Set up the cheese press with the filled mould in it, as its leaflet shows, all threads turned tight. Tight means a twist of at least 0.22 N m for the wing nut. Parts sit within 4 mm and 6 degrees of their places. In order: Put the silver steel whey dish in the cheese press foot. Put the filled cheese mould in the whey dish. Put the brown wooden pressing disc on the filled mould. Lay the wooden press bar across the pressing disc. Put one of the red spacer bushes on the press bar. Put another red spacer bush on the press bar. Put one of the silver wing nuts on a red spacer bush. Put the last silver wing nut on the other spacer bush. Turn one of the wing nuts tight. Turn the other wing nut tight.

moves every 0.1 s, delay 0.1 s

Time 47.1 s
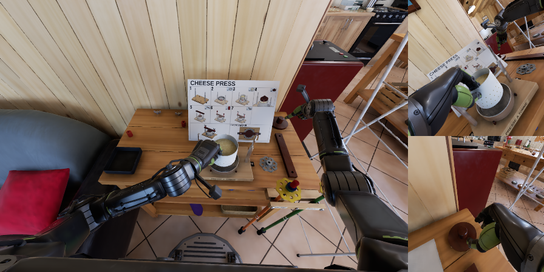C549 R613628393472587541583500556029t515516624i515577625m506543574r490540566l478539559e591598285 L510621325530587538456548424000t515459623i524448625m506447625r490457556l478459551e414617273 E502549

L503500500494500505500
L503501500495500505500
L501503500497500502500e503495508
L499506499t513454466i493525486m497530476e499497501
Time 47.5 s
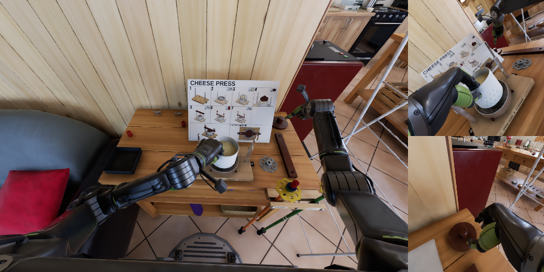C549 R613628393472587541583500556029t515516624i515577625m506543574r490540566l478539559e591598284 L511623326524592531453539421000t516459623i524448625m506447625r490457556l478459551e417615278 E502549

L500504501e500500499
L501502503502500499500e502501499
L500503500505500497500
L497506495507500496500
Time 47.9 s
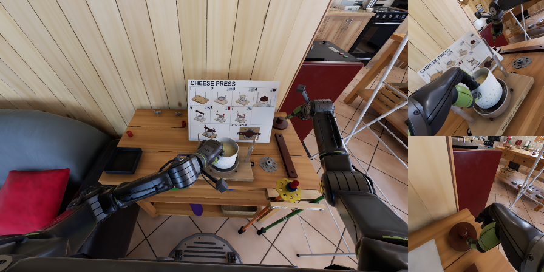C549 R613628393472587541583500556029t515516624i515577625m506543574r490540566l478539559e591598284 L512626327525591533453541422000t515459623i524447625m506447625r490457556l478459551e417616276 E502549

L496506493507500496500
L496504493505500497500
L498501495503500498500
hold
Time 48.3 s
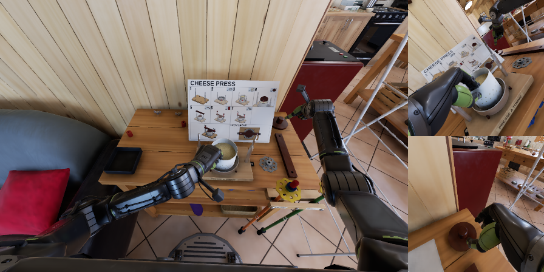C549 R613628393472587541583500556029t515516624i515577625m506543574r490540566l478539559e591598285 L511628325528588539455548425000t515459623i524447625m506447625r490457556l478459551e414618271 E502549

L499498500
hold
hold
L498495499
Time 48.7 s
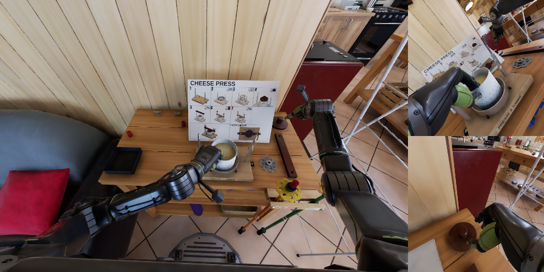C549 R613628393472587541583500556029t515516624i515577625m506543574r490540566l478539559e591598285 L511628325528588539455548425000t515459623i524447625m506447625r490457556l478459551e414618270 E502549

L499491499
L499488498
L499485498
L499484498
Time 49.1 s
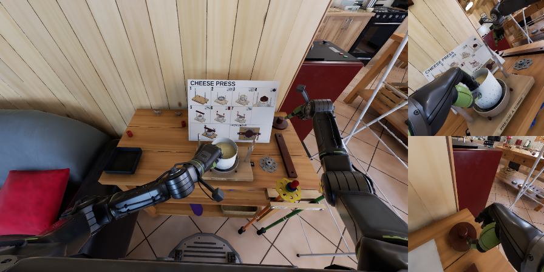C549 R613628393472587541583500556029t515516624i515577625m506543574r490540566l478539559e591598284 L511625325528588538455547424000t516459623i524447625m506448625r490457556l478459551e414617272 E502549

L499485499
L499488499
L499490499
L499493498
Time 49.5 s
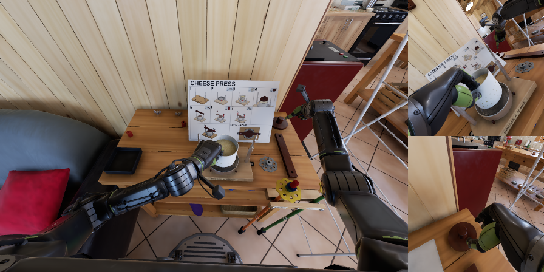C549 R613628393472587541583500556029t515516624i515577625m506543574r490540566l478539559e591598284 L511621325528588538455548424000t516459623i524447625m506448625r490457556l478459551e415617274 E502549

hold
hold
hold
L501501500496500503500
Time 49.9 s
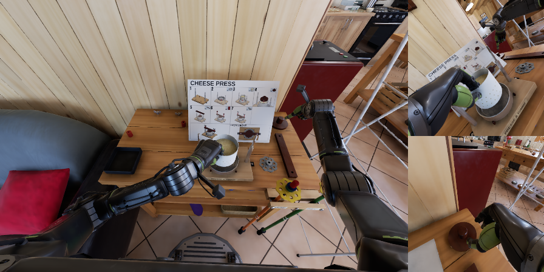C549 R613628393472587541583500556029t515516624i515577625m506543574r490540566l478539559e591598284 L511620325528588538455548424000t516459623i524447625m506448625r490457556l478459551e415617274 E502549

L503505501492500505500
L502507500494501504500
L500507500
L500504501501500499500
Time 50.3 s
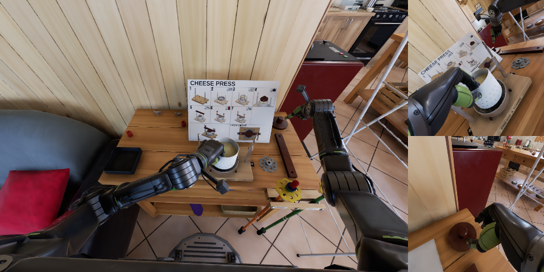C549 R613628393472587541583500556029t515516624i515577625m506543574r490540566l478539559e591598284 L512624325523593530452538421000t516459623i524447625m506448625r490457556l478459551e418616277 E502549

L501501503502499498500t512454466m497529476
L499503500505500497500
L497506495507500496500e490504487
L496507492507500496500
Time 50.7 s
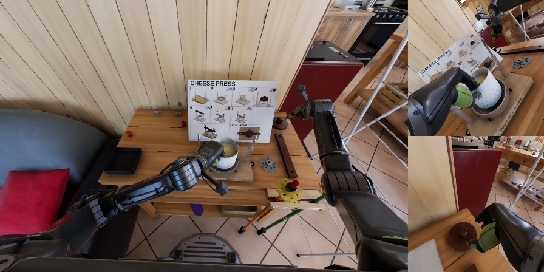C549 R613628393472587541583500556029t515516624i515577625m506543574r490540566l478539559e591598284 L512627325526590535453543423000t515459623i524447625m506448625r490457556l478459551e416617274 E502549

L497504493505500497500
L498501496503500498500
L499499498
hold
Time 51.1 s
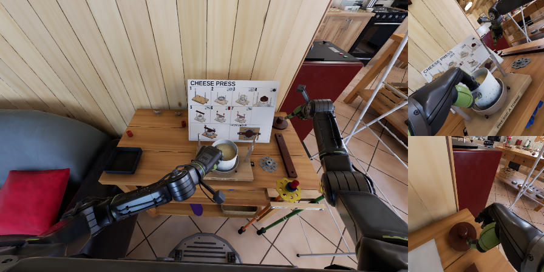C549 R613628393472587541583500556029t515516624i515577625m506543574r490540566l478539559e591598285 L512628324528588539455548425000t516459623i524447625m506448625r490457556l478459551e415618271 E502549

hold
hold
L499497498
L499496498t511454467
L499495499
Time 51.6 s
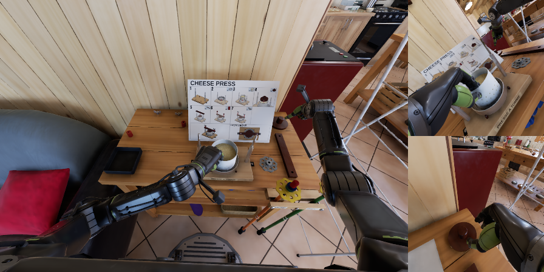C549 R613628393472587541583500556029t515516624i515577625m506543574r490540566l478539559e591598285 L512628324528588539455548425000t516459623i524447625m506448625r490457556l478459551e415618270 E502549

L499495499500500500500
L499495499500500501500
L500495499499500502500
L500496498498500502500
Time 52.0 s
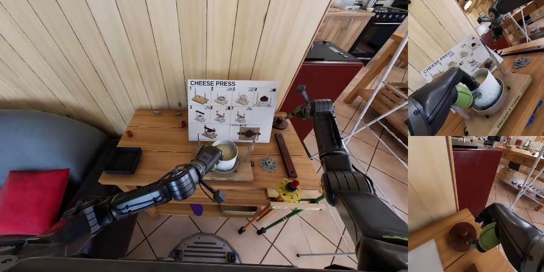C549 R613628393472587541583500556029t515516624i515577625m506543574r490540566l478539559e591598284 L512628324527589537454546424000t515459623i524447625m506448625r490457556l478459551e416618272 E502549

L499498498
L499500499
L499500499501500500500
hold
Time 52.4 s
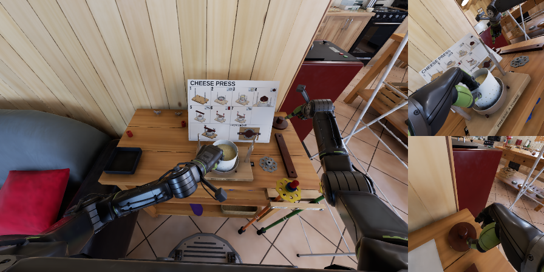C549 R613628393472587541583500556029t515516624i515577625m506543574r490540566l478539559e591598284 L512628324525590535453543423000t515459623i524447625m506448625r490457556l478459551e416618273 E502549

L498498499
hold
L499498499
hold
R499499500 L499499499500500500500t508463478i495519490m498523483
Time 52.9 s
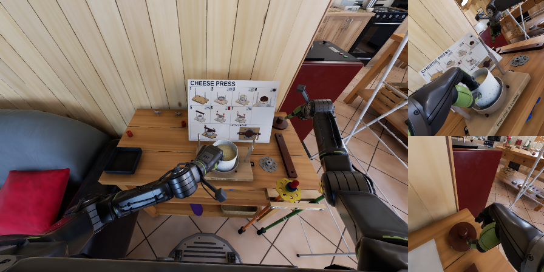C549 R613628393472587541583500556029t515516624i515577625m506543574r490540566l478539559e591598285 L512628324525590535453543423000t515459623i524447625m506448625r490457556l478459551e416618273 E502549

R497505503500497500500 Lt503486495i498507497m499508495
R495512507500493500500 L499497499t500501500i500499500m500499500
R494517511500491500500 Lt500503500i500497500m500497500
R493520512500492500500 L499497499t500504500i500495500m500495500
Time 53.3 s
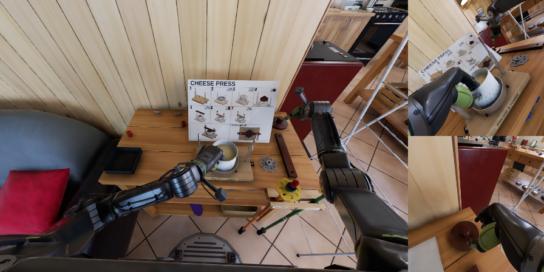C549 R612633397468587539578500563029t515516624i515577625m506543574r490540566l478539559e590595288 L512628324524590535453543423002t515462624i524445626m506446625r490457556l478459551e416618273 E502549

R492518510500495500500 L499494499t500511500i501488500m500488500r500500503l500501502
R493513507 L499489499t500511500i500490500r500501504l500502505
R494508505501499499500 L499483498t500507500m500493500r500502507l500501504
R496506502 L498478498r500501504
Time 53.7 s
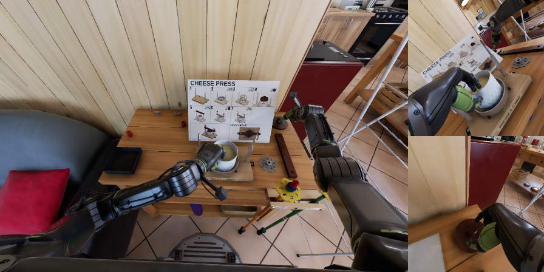C549 R609640400467587537574500567029t515516624i515577625m506543574r490540566l478539559e586591292 L512624324524590535453543423023t515472624i524435625m506434625r490458560l478460555e417617275 E502549

R497502500 L495471500r499499503l500500502
L492466501r500500502e499487518
L485460504i500501500r500500502e494481521
L479456507l501500502e490478521
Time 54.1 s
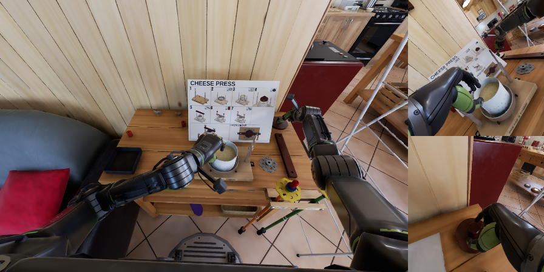C549 R608641401467587537574500567029t515516624i515577625m506543574r490540566l478539559e585591293 L508610325525590535453543423023t515472624i524434625m506434625r490459564l478460557e417612282 E502549

L473457511r500500502e485476519
L469463515
L464474520r500501501l500500501
L461486525r500501501l500501501
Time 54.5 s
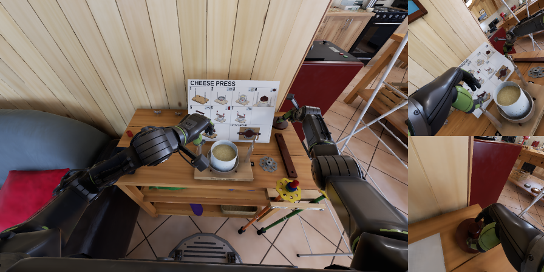C549 R608641401467587537574500567029t515516624i515577625m506543574r490540566l478539559e585591293 L496594332524590535453543423023t515472624i524435625m506434625r490459566l479460559e408601287 E502549

L460502529
L462513530
L465522529
L468526529
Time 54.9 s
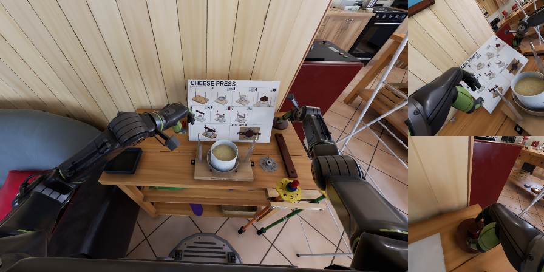C549 R609641401467587537574500567029t515516624i515577625m506543574r490540566l478539559e585591293 L480599345525590535453543423023t515472624i524435625m506434625r490460566l479461560e394597279 E502549

L469529529
L471528529
L477523524
L483515517
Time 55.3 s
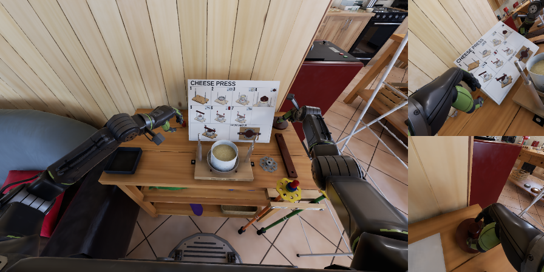C549 R609641401467587537574500567029t515516624i515577625m506543574r490540566l478539559e585591293 L468611357525590535453543423023t515472624i524435625m506434625r490460566l479461560e389596273 E502549

L491506508
hold
L500499499501500500500
hold
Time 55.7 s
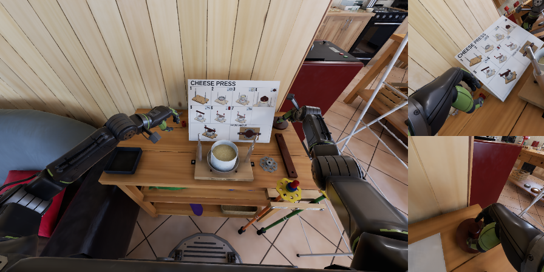C549 R608641401467587537574500567029t515516624i515577625m506543574r490540566l478539559e585591293 L465613360525590535453543423023t515472624i524435625m506434625r490460566l479461560e388596273 E502549

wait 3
L501499498
L502499498
hold
hold
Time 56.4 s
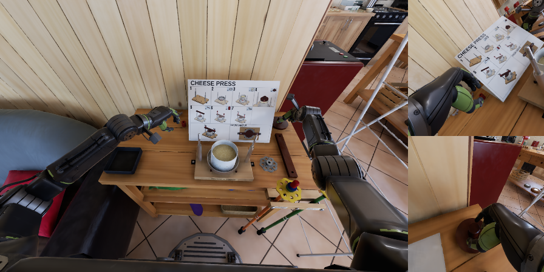C549 R609641401467587537574500567029t515516624i515577625m506543574r490540566l478539559e585591293 L466613360525590536453543423023t515472624i524435625m506434625r490460566l479461560e388596273 E502549

hold
R499499499t500506500i500495500
R500500499
Ri500495500
R500500498t500504500i500495500
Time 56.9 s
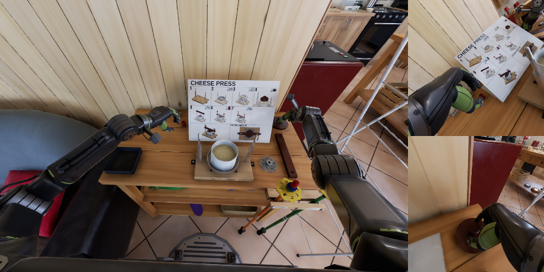C549 R609641401467587537574500567022t515522624i515573625m506543574r490540566l478539559e585591293 L466613360525590536453543423023t515472624i524435625m506434625r490460566l479461560e388596273 E502549

R499500498t500503500i500495500
R499500498t500503500i500495500
Rt500504500i500495500
R500500498t499500500i500499500
Rt500506498i501493498m500500499r500500499l501500499
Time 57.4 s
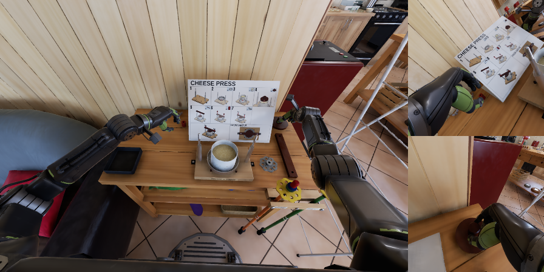C549 R609642401467587537574500567017t515524625i515568626m506543574r490540566l478539559e585591293 L466613360525590536453543423023t515472624i524435625m506434625r490460566l479461560e388596273 E502549

R499499499t501513497i502487496m500500497r500500497l501500497
R499495499t501517496i502483495
R500490498m500500497r500500497
R501484497t502517496m500500497r500500497l501500498
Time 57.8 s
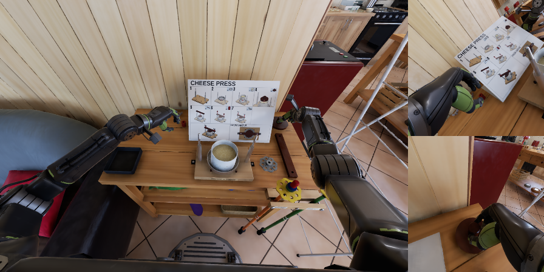C549 R608641401467587537574500567015t515525624i516567625m506543571r490540564l479539557e585591293 L466613360525590536453543423023t515472624i524435625m506434625r490460566l479461560e388596273 E502549

R500478496m500500497r500500497l501501498
R502467492m500500497r500500497l501501498
R504458487m500500497r500500497l500500498
R505452484500499501500
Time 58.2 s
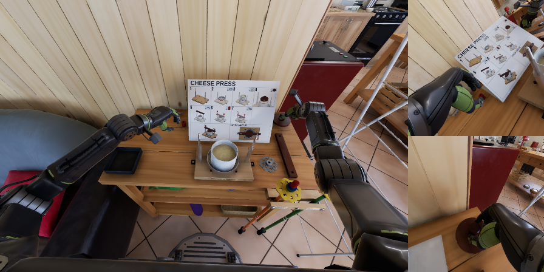C549 R609630399467587537575499567015t515526624i515567625m507544568r490540560l479540554e590594289 L466613359525590536453543423023t515472624i524435625m506434625r490460566l479461560e388596273 E502549

R503452483m500500497r500501497l500500498e518495491
R499452482
R495453481500499500500
R490454479500498500500m500501498r499501499l500501499
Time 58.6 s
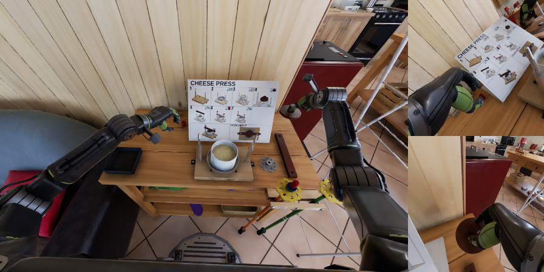C549 R610610392466586537574500568015t515526624i515567625m507544565r491541557l479540552e597593284 L466613360525590536453543423023t515472624i524435625m506434625r490460566l479461560e388596273 E502549

R486456478
R481459477
R477461476500499501500r500501499l500501499
R472465476500498501500
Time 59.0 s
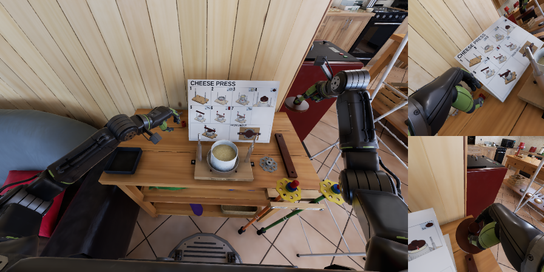C549 R603592383466587537573499569015t515526624i515567625m507545563r490541557l478541552e600592283 L466613360525590536453543423023t515472624i524435625m506434625r490460566l479461560e388596273 E502549

R469468475
R465472475499498500500
R462476475
R460481475500498501500
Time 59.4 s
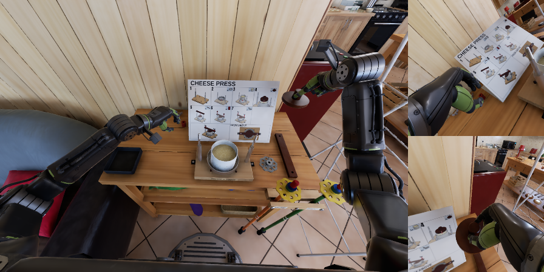C549 R589580372465587535571500570015t515526624i515567625m507545563r490542556l478542551e599592284 L466613360525590536453543423023t515472624i524435625m506434625r490460566l479461560e388596273 E502549

R458485475
R457489475500498500500e490502507
R456492475500498500500e489502507
R456497476e487503507
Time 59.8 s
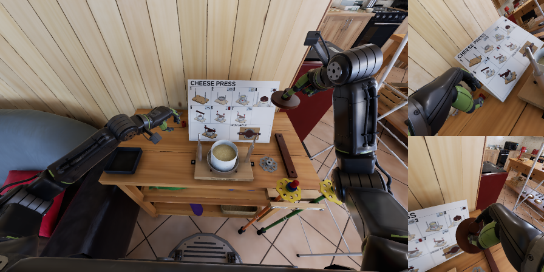C549 R572575362465587535570499572015t515526624i515567625m507545563r490542556l478542551e595593286 L466613360525590536453543423023t515472624i524435625m506434625r490460566l479461560e388596273 E502549

R455500476500498501500e493499506
R456505477e503493503
R458509477500498500500e506489503
R459513478e505488504
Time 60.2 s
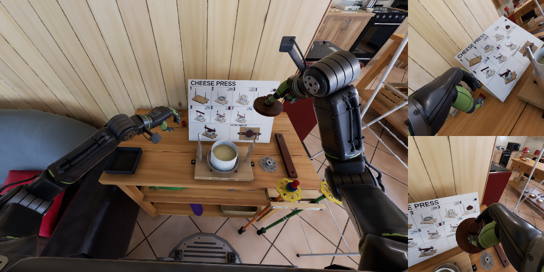C549 R552576352464587535568499573015t515526624i515567625m507545563r490542556l478542551e594591288 L466613360525590536453543423023t515472624i524435625m506434625r490460566l479461560e389596273 E502549

R460517479499498501500e504489505
R462522480499498501500e503490504
R465527481500498501500e502491503
R469531482500498500500e502493503
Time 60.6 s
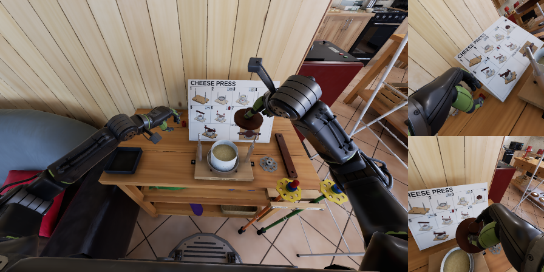C549 R535585343463587533567500574015t515526624i515567625m507545563r490542556l478542551e595587290 L466613360525590536453543423023t515472624i524435625m506434625r490460566l479461560e389596273 E502549

R474536483500498500500e497505499
R480540485500498501500e495517493
R485542488499498501500
R490535491500498500500
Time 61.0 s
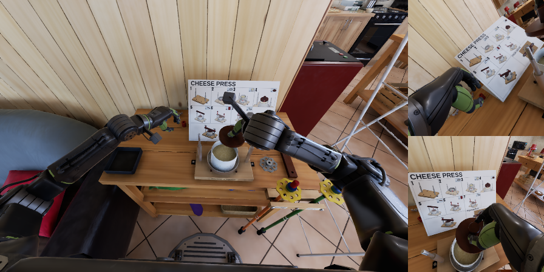C549 R524602337462587533565500576015t515526624i515567625m507545563r490542556l478542551e594592287 L466613360525590536453543423023t515472624i524435625m506434625r490460566l479461560e389596273 E502549

R494525493
R498513496
hold
hold
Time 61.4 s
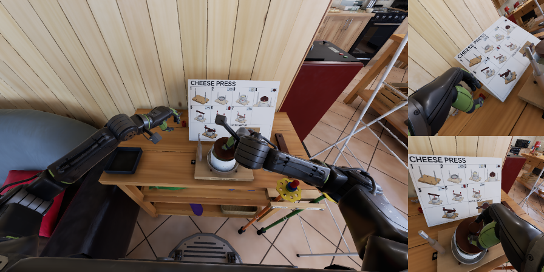C549 R522611335462587532564499577015t515526624i515567625m507545563r490542556l478542551e594596285 L466613360525590536453543423023t515472624i524435625m506434625r490460566l479461560e389596273 E502549

hold
R500501502499500500500
R500504504
R500507503
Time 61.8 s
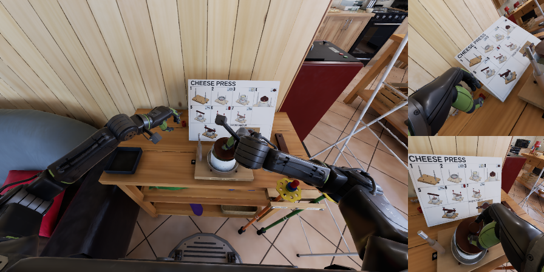C549 R522612336462587532564500577015t515526624i515567625m507545563r490542556l478542551e594596285 L466613360525590536453543423023t515472624i524435625m506434625r490460566l479461560e389596273 E502549

R500509501
R500509500
R501509499
R501510499
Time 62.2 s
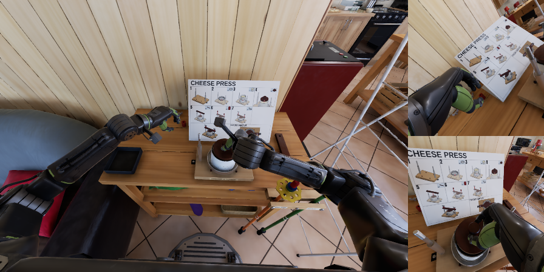C549 R522616337462587531564500577015t516525624i515566625m507545563r490542556l478542551e594598283 L466613360525590536453543423023t515472624i524435625m506434625r490460566l479461560e389596273 E502549

R501509499
R501507499e502499498
R501505499
Rt500517495r500501500
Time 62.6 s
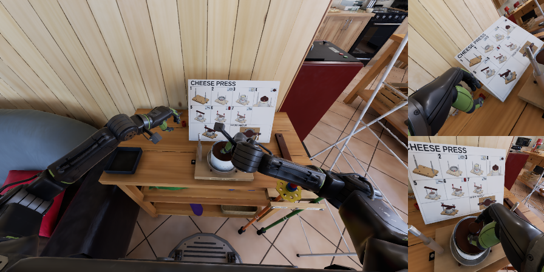C549 R522621337462587531564500577015t516525624i515566625m507545563r490542556l478542551e595599282 L466613360525590536453543423023t515472624i524435625m506434625r490460566l479461560e389596273 E502549

hold
hold
hold
hold
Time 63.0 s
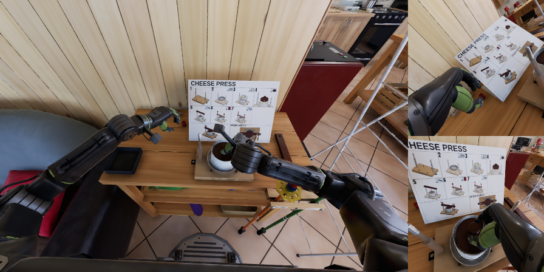C549 R522621337462587531564500577015t515525624i515566625m507545563r490543556l478542551e595599282 L466614360525590536453543423023t515472624i524435625m506434625r490460566l479461560e389596273 E502549

R502499499
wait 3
Rt500509498i501492498
R501498499t499500500i500499500
Rt500498500i500502500
R501498499t500496500i500504500
R503494498t500493500i500509500m500499503r500499502l500499501
R505490496t500493500i500509500m500499506r500498504l501497503
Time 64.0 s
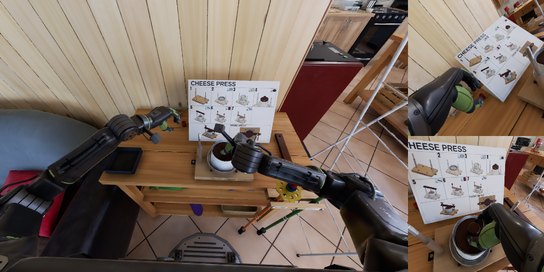C549 R522621337462587531564500577021t515521624i515569625m507545563r490543556l478542551e595598282 L466614360525590536453543423023t515472624i524435625m506434625r490460566l479461560e389596273 E502549

R507485493t500496500i500506500m500500507r500499503l501498505
R508481492m500500506r500499506
R508479494499501499500m500500505l500500502
R507479497497503498500m500500504r500499505l500501503
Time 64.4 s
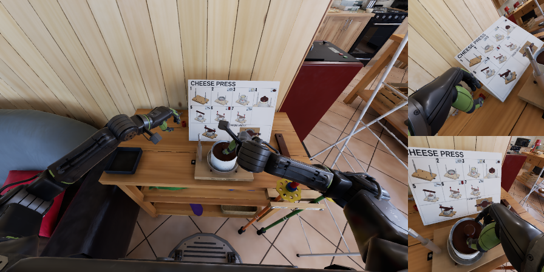C549 R525614335462587532564500577029t515516624i515577625m507544571r490541562l479539556e597596282 L466613360525590536453543423023t515472624i524435625m506434625r490460566l479461560e389596273 E502549

R505478503494507496500r500500502l500500503e487488520
R504478508492511494500r500500502e485469532
R505480512490513493500e493443537
R509483515490513492500l500500501e496431532
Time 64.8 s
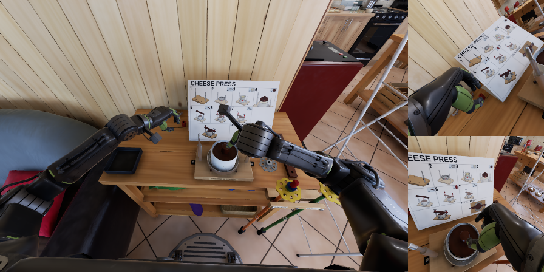C549 R527605336471592527573503568029t515516624i515577625m507544574r490540565l479539559e593582294 L466613360525590536453543423023t515472624i524435625m506434625r490460566l479461560e389596273 E502549

R516487519490514492500e495442521
R521491523489514493500e493459513
R528498527490513493500e496468507
R534505530491512493500e501468503
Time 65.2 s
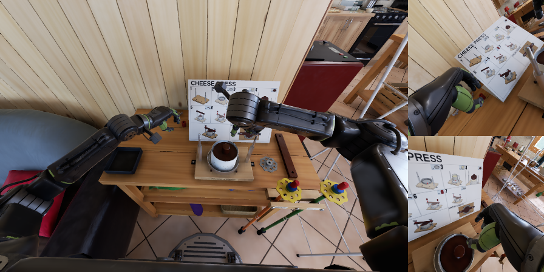C549 R535601345486598516586504551029t515516624i515577625m507544574r490540566l478539559e591561301 L466613360525590536453543423023t515472624i524435625m506434625r490460566l479461560e389596273 E502549

R538510532492511494500e501469502
R539513532493509495500e498479501 Le501500501
R538513531495507496500e498492501
R537515529495507496500e495503503
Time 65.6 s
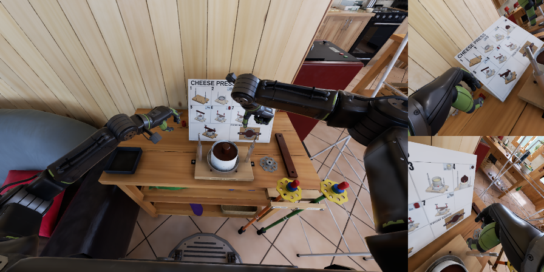C549 R551606359496600505593502537029t515516624i515577625m507544574r490540566l478539559e591552301 L466613360525590536453543423023t515472624i524435625m506434625r490460566l479461560e389596273 E502549

R531514524496505497500e493505504
R523511517498503498500e494506503
R513506509
R505502502500501499500
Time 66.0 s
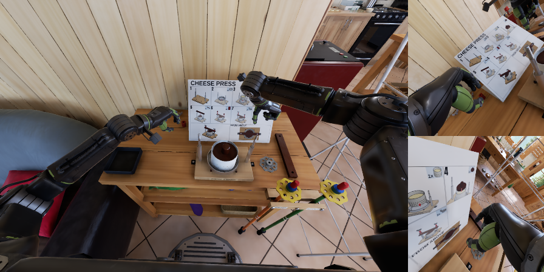C549 R563612368499600500595501531029t515516624i515577625m507544574r490540566l478539559e589554302 L466613360525590536453543423023t515472624i524435625m506434625r490460566l479461560e389596272 E502549

hold
L500499499
hold
hold
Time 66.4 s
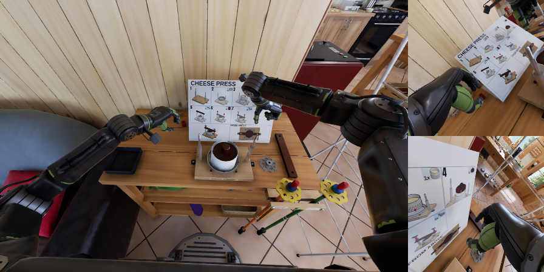C549 R564612369500600500595500530029t515516624i515577625m507544574r490540566l478539559e588554302 L466613360525590536453543423023t515472624i524435625m506434625r490460566l479461560e389596273 E502549

R499499499
hold
R499499499
hold
hold
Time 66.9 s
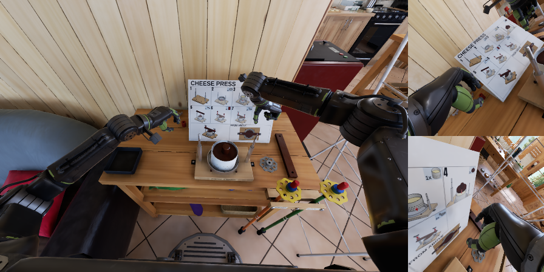C549 R563612369500600500595500530029t515516624i515577625m507544574r490540566l478539559e588555302 L466613360525590536453543423023t515472624i524435625m506434625r490460566l479461560e389596273 E502549

hold
B500501497
B499504487
B498510472
B498516456
